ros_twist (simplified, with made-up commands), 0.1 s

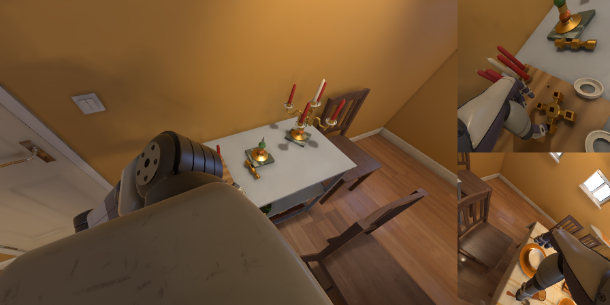R 486 -391 1321, 0 0 -100, 100 0 0, 96, tips 15 -12 123, 21 106 124, 4 106 125, -13 107 122, -28 104 102. L 191 457 859, 1 0 -100, -45 -89 0, 40, tips 16 -9 124, 15 -84 125, 7 -44 75, -10 -40 66, -22 -39 60. Base. Head 66 50. Camera 80 70 1600, 26 59 -77, 92 -40 0

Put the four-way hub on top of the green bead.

right_twist: {linear: {x: 0.000, y: 0.000, z: 0.000}, angular: {x: 0.00, y: 0.00, z: 0.00}}
right_gripper: {position: 0.096}
right_thumb: {thumb_x: 0.000, thumb_y: 0.000, thumb_z: 0.000}
right_index: {index_x: 0.000, index_y: 0.000, index_z: 0.000}
right_middle: {middle_x: 0.000, middle_y: 0.000, middle_z: 0.000}
right_ring: {ring_x: 0.000, ring_y: 0.000, ring_z: 0.000}
right_little: {little_x: 0.000, little_y: 0.000, little_z: 0.000}
left_twist: {linear: {x: 0.059, y: -0.053, z: -0.096}, angular: {x: 0.00, y: 0.00, z: 0.00}}
left_gripper: {position: 0.039}
left_thumb: {thumb_x: 0.000, thumb_y: 0.000, thumb_z: 0.000}
left_index: {index_x: 0.000, index_y: 0.000, index_z: 0.000}
left_middle: {middle_x: 0.000, middle_y: 0.000, middle_z: 0.000}
left_ring: {ring_x: 0.000, ring_y: 0.000, ring_z: 0.000}
left_little: {little_x: 0.000, little_y: 0.000, little_z: 0.000}
cmd_vel: {linear: {x: 0.000, y: 0.000}, angular: {z: 0.00}}
head: {pan: 0.00, tilt: 0.00}
